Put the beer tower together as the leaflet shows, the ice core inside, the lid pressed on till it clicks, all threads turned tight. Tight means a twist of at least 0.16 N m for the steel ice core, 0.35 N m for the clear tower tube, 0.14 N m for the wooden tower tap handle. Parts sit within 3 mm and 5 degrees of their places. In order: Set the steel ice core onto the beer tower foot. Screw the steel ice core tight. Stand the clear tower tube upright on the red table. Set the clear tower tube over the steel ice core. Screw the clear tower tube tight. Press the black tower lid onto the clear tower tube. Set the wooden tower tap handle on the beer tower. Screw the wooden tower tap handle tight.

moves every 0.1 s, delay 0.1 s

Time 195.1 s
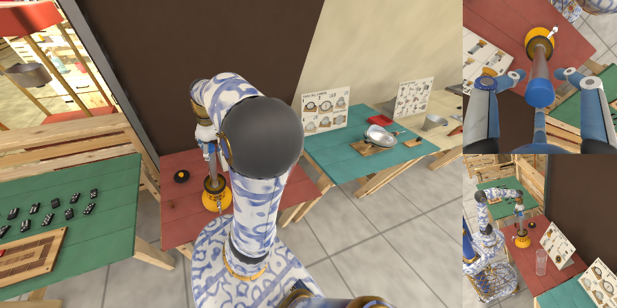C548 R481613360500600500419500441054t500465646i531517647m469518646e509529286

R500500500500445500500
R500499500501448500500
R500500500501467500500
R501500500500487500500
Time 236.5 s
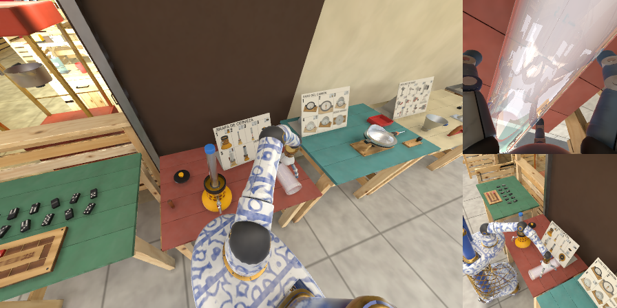C548 R586704402500600500595500532142t500404638i582548638m416549637e538593357

Rt500507504i495497504m507496505
Rt500505503i494497504m506496504
Rt500504503i494497504m505497504
Rt500503502i495497504m504498503
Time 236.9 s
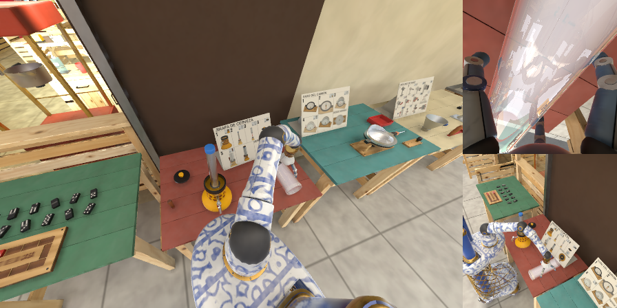C548 R586704402500600500595500532142t500411643i576544643m423544642e538593357

Rt500503502i495497503m504498503
Rt500504502i494496502m506497503
Rt500504502i493496501m506497502
Rt500504502i497498501m505497502
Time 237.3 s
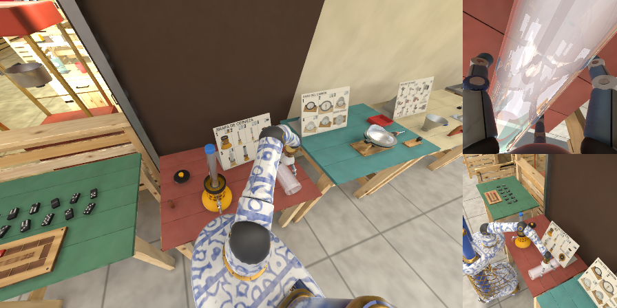C548 R586704402500600500595500532142t500415645i569540646m429541646e538593357

Rt500504501i495497500m504498500
Rt500498499i495497500m505497500
Ri496498500
Ri496498500m504497500
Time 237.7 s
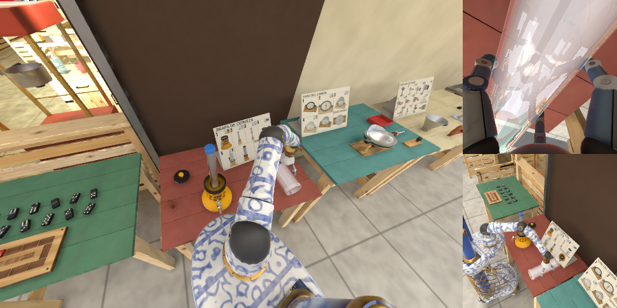C548 R586704402500600500595500532139t500416645i563537647m435538647e538593357

Ri496498500m504497500
Ri496498500m505497500
Ri496498500m505497500
Ri496497500m505497500
